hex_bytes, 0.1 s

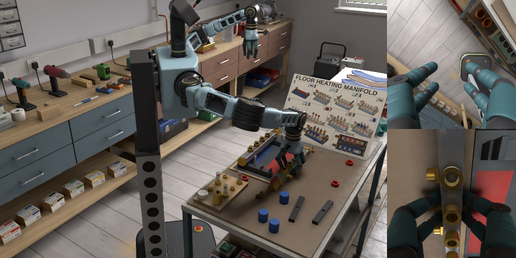R 368 853 1298, 0 100 0, -80 0 59, 23, tips 19 -19 130, 19 21 131, -19 20 131, -19 -19 130. L 283 579 1958, 0 100 0, 15 0 -99, 40, tips 19 28 131, 19 -28 131, -19 -28 131, -19 28 131. Base. Camera 889, -1 46 89, 100 2 0

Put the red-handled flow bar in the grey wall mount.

7FF8087E2800800800ECF800800800800800800800800800800800800800800800800800800A31800800800800800800800800800800800800800800800
